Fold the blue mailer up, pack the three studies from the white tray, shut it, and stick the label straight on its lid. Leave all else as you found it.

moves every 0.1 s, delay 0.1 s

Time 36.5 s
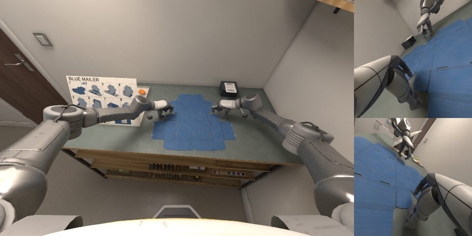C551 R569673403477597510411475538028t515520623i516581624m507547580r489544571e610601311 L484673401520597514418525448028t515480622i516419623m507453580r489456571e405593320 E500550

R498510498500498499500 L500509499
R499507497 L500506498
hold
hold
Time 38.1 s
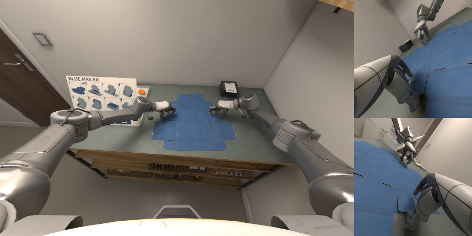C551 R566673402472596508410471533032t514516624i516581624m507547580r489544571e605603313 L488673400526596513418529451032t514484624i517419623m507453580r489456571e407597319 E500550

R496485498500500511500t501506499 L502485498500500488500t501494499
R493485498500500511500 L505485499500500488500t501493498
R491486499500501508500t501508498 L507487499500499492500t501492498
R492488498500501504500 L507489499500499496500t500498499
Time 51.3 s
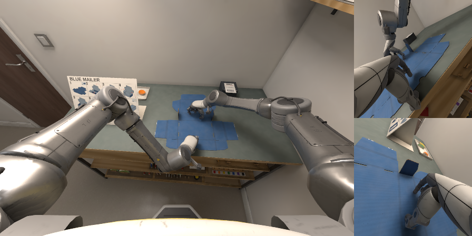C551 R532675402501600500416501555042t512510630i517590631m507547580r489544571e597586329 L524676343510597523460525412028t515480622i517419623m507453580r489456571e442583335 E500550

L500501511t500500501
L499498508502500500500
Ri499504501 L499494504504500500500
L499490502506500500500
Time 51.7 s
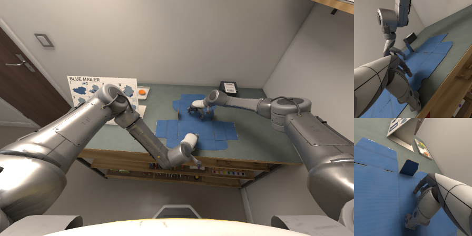C551 R531674402501600500416501555042t512510630i516590631m507547580r489544571e597586329 L524675346510597523460525412030t514482622i517419623m507453580r489456571e442582336 E500550

Rt500502500 L499485501507501499500t501496500e502496501
L499481502509501499500e504493502
Ri499505502 L499476503510500500500t501495499e504491503
L500471505510500500500e503489503
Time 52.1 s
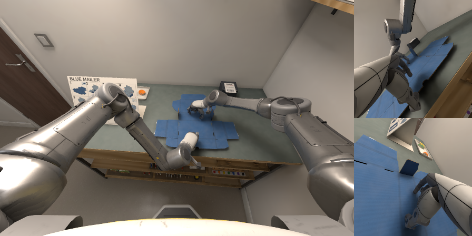C551 R532675402501600500416501555042t512511630i516590631m507547580r489544571e597586329 L524670346511594533459534415031t514483623i517419623m507453580r489456571e443580336 E500550

L500468508511500500500t501494499e503486504
R500515498 L500465511512500500500t501494499e503485504
L500465511512500499500t500499500e502482505
Ri499506501 L500466513510500499500t500502500e502482504
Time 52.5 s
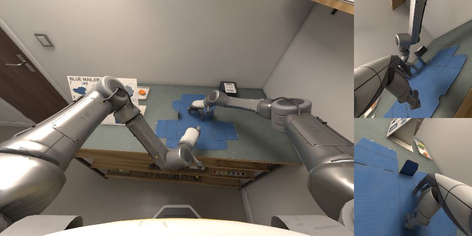C551 R531674402500600500416500555042t512511630i516590632m507547580r489544571e597587328 L524656349510588547459547422026t515478622i517419623m507453580r489456571e444575338 E500550

L500470515508500500500e499482504
L499477514506500500500e500484503
Ri498507501 L499484511t500501500
L499492507501500500500
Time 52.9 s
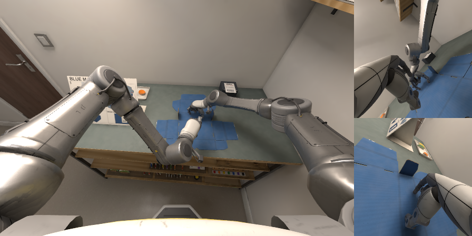C551 R531674402500600500416500555042t512511630i516590632m507547580r489544571e597586328 L525643355511581558459556428028t515479622i517419623m507453580r489456571e444567340 E500550

L499499502
Ri498508501 L499510495498500500500
Ri499508501 L499520488494500500500
L499528484492500500500e502519496
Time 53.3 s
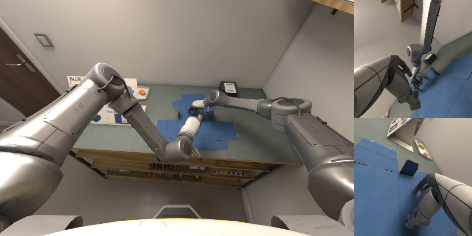C551 R531675402500600500416500554042t512511630i516590632m507547580r489544571e597587328 L524643355511581557459556428028t515480622i517419623m507453580r489456571e443567340 E500550

L499532482491500500500e503519496
Ri499509500 L498536482491500500500e502521495
L498537483490500500500e501524493
L497533489490498499500e498522493
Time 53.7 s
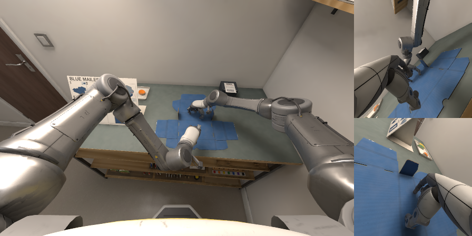C551 R531674402500600500416500555041t512511630i516590632m507547580r489544571e597586328 L524656347511588547459547422028t515480622i517419623m507453580r489456571e444575338 E500550

L495529495491496498500e495516495
Ri498509501 L494527498491496498500
Rt500500501 L495525500491496498500
L494519503493495499500
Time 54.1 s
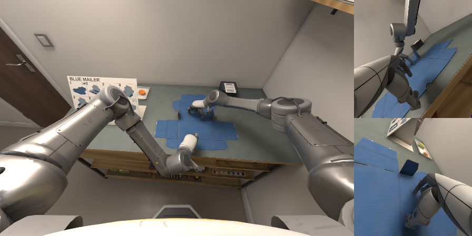C551 R532675402500600500416500555041t512511630i516591631m507547580r489544571e597586329 L523670343511593535464537414028t515480622i517419623m507453580r489456571e443584335 E500550

L493511507495493500500
L494505511497492500500e501501500
R500515498 L494502514499491500500
L494500516503492500500
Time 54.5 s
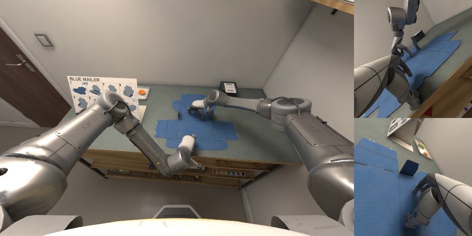C551 R532674402500600500416500554041t512511631i516590632m507547580r489544571e597586329 L521675345509595528473530408028t515480622i517419623m507453580r489456571e441587334 E500550

Ri498510500 L494498516506493500500t500500501
Rt500499500i499510500 L496499512505496499500
Lt501492501
Rt499497500 L498502506t502489500
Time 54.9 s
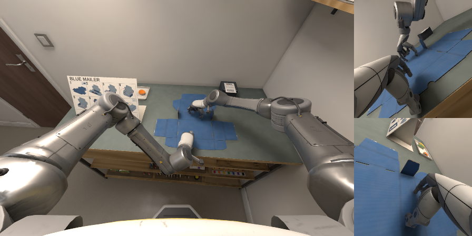C551 R532674403500600500416500555040t513513630i515592632m507547580r489544571e597586329 L519674350507594533482533407036t513488622i517419623m507453580r489456571e441588334 E500550

Ri501508501 Lt502487500
L498502504t502486500
Rt499497501 L498499498t503484500
Rt499496501 L498496492t503483499e503500500
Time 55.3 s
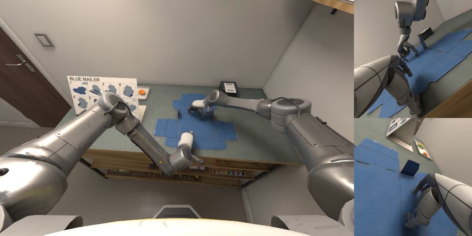C551 R532674403500600501416500555041t513512630i515592632m507547580r489544571e597587329 L519674350507594533482533407036t513487622i517419623m507453580r489456571e441588334 E500550

Ri501508501 L498494487t503485498
Ri502509501 L499494486
Ri502509501 L500496490t500499499
Lt499507501
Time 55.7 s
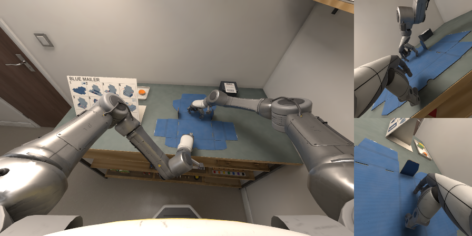C551 R531674403500600500417500555041t513511630i515591632m507547580r489544571e597586328 L519672344507594534482534408019t516471621i517419623m507453580r489456571e441589333 E500550

Lt499509501
Rt499496502i502509501
hold
hold
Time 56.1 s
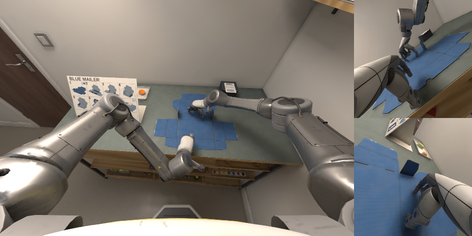C551 R531674403500600500417500556041t513511630i516591632m507547580r489544571e597586328 L519672343507594534482535408027t515478622i517419623m507453580r489456571e441589333 E500550

Rt499495501 L499501501t500501500
Ri502508500 L499501502
hold
Rt499494500
